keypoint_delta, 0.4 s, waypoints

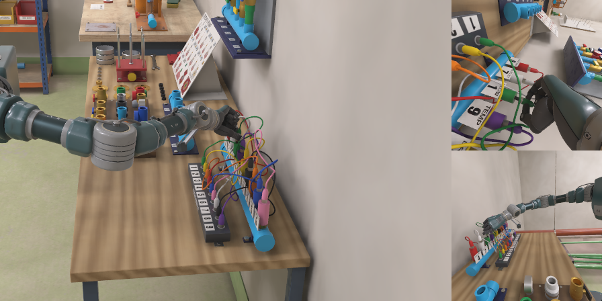R 85 751 1634, 85 50 16, -17 -2 98, 1, tips 17 35 106, 18 58 109, 6 45 63, -10 43 56, -22 42 50. Base. Camera 915, 2 44 90, 100 -5 0

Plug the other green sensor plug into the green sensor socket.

R501505502500501504501501495t504526481i507474477m500500500r500500500l500501499 B500500500
